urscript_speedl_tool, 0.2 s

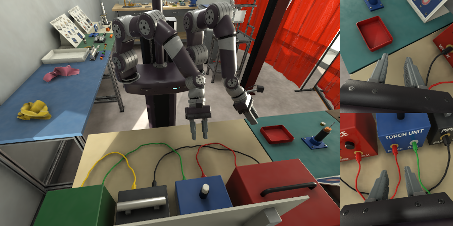R 119 509 409, 8 75 -66, -99 -1 -13, 36. L 402 538 536, 60 72 -35, -51 0 -86, 36. Base. Camera 1538, 0 68 73, 100 0 0

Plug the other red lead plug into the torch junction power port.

halt
